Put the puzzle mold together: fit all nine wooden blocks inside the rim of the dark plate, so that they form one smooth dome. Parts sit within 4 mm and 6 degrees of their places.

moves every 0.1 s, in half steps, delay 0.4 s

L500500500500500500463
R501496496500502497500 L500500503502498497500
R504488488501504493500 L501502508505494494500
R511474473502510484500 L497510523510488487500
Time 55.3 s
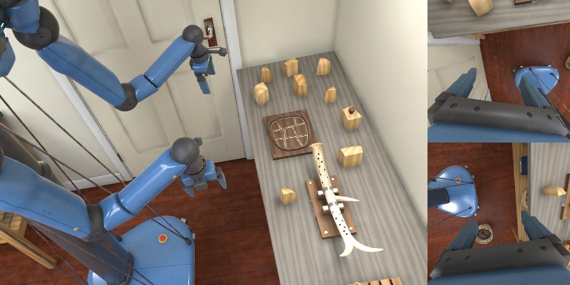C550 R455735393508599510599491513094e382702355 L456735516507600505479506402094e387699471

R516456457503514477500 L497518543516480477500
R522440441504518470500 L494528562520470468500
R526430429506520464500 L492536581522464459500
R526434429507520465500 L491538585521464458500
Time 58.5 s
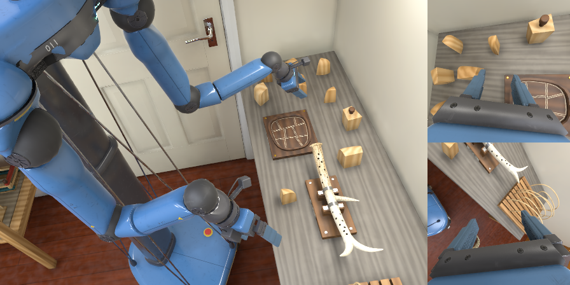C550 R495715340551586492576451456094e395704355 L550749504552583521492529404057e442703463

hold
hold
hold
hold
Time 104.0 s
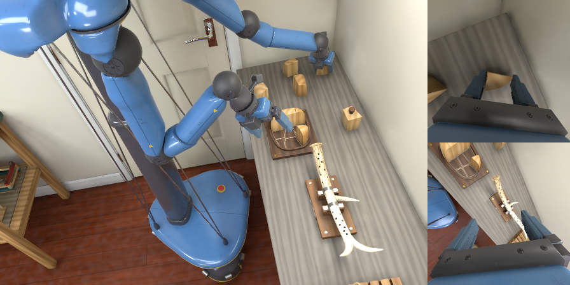C550 R511702417548588502584454471094e423704414 L580776563523590537587498451055e498684530

L500500500500500500493
L500500500500500500504
L500492500
L498480499
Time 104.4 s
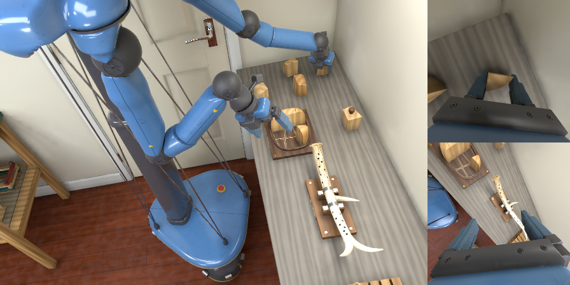C550 R511702417548588502584454471094e423704414 L580776563523590537587498451047e499683530

L498458499498502499500
L498432496498504499500
L493414487497508495500
L485406473493512492500
L478410457490518490500
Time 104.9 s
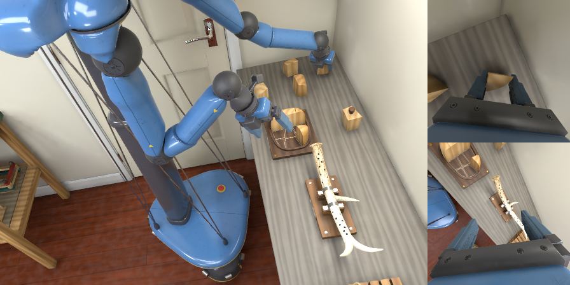C550 R511702417548588502584454471094e423704414 L580774563523590537587498451047e496685530

L466426433487526487500
L453446412487532484500
L444470397487534484500
L440488392490536487500
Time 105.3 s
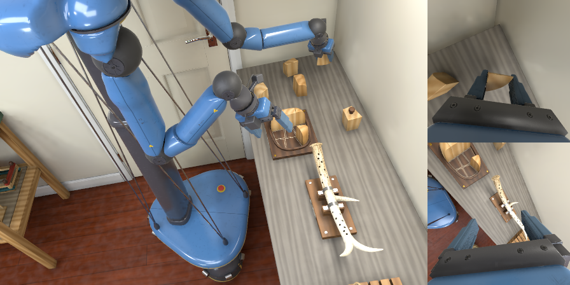C550 R511702417548588502584454471094e423704414 L579757560528590533584493446047e484693528

L439498390492534491500
L437502389493534492500
L437504389495534496500
L436504391498532499500
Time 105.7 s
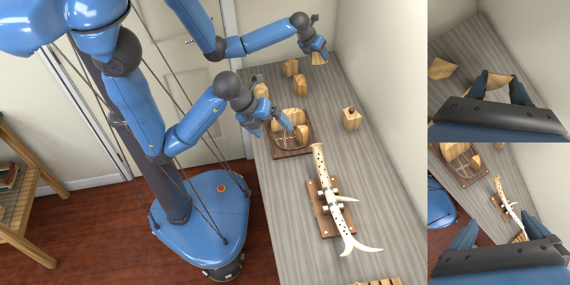C550 R511702417548588502584454471094e423704414 L569744542544588516569479430047e464701523

L433504391500530500500
L435504392504530501500
L433502394508528503500
L433504394510528503500
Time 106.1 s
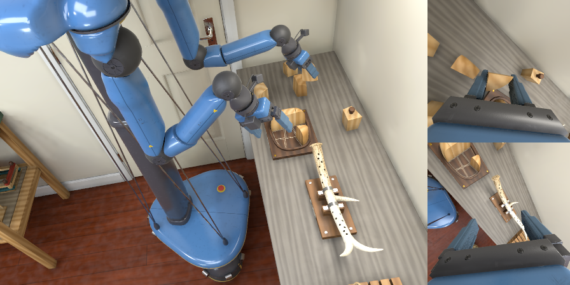C550 R511702417548588502584454471094e423704414 L555744518551586500547472416047e446704520

L432510395515528504500
L435516398518526504500
L439534406519524505500
L448552421519520505500
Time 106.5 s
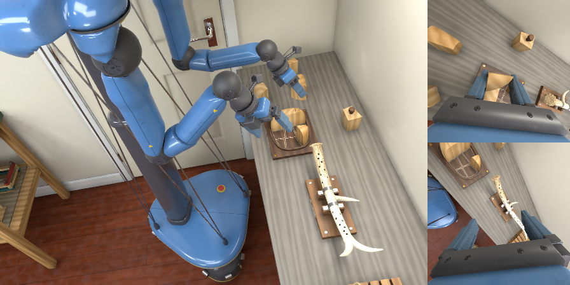C550 R511702417548588502584454471094e423704414 L541744494549587492528476407047e436704522

L463570443515514504500
L479572468509508502500
L490554487
L495532496500502500500
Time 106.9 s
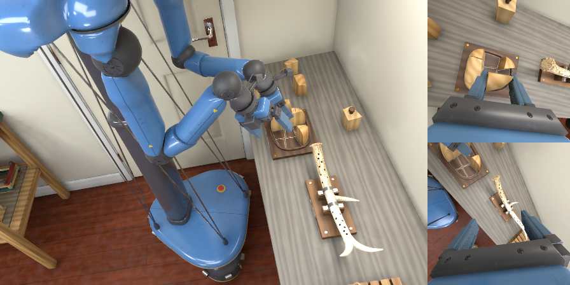C550 R511702417548588502584454471094e423704414 L527748472546589495510489401047e437704524

L500516500
L500504500
hold
hold
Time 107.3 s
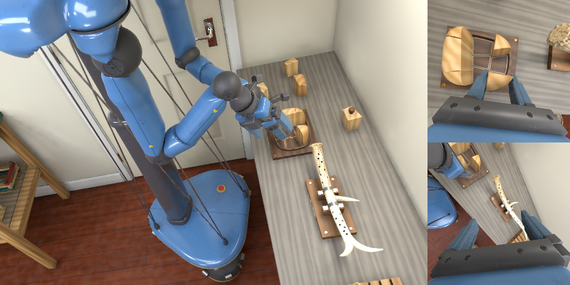C550 R511702417548588502584454471094e423704414 L521762464544590499503497400047e440704522

hold
hold
L502500501
hold
hold
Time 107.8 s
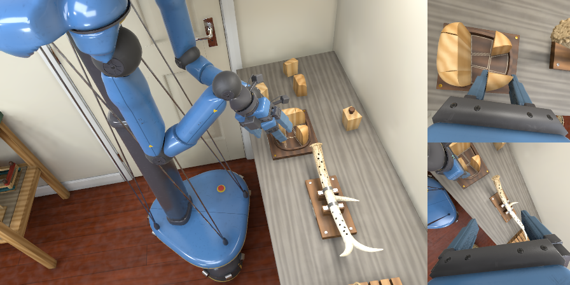C550 R511702417548588502584454471094e423704414 L521764464544590498502497400047e440704522

L503508505507504495500
L507518508510506490500
L503530505506504492500
L499536502502502497500
L498526499
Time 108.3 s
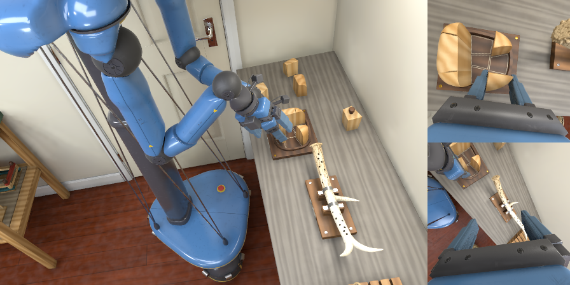C550 R511702417548588502584454471094e423704414 L521764464544590498502497400047e440704522

L498512496
L497504498
L497504498
L498504499
